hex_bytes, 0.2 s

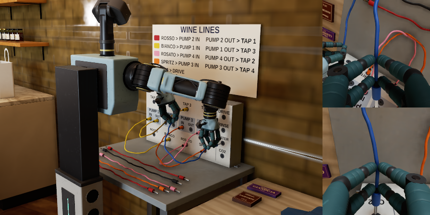R 229 536 1665, 2 100 2, -70 0 72, 0, tips 19 -7 133, 19 10 132, -19 10 132, -19 -9 132. L 56 423 1707, 34 94 -8, -85 34 40, 1, tips 19 8 132, 19 -9 132, -19 -10 132, -19 10 132. Base. Camera 663, 0 21 98, 100 -1 0

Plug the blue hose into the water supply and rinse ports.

7F7800806800800800FFF8008008008008008008008008008008008008048007FE800800800FFF800800800800800800800800800800800800800800800
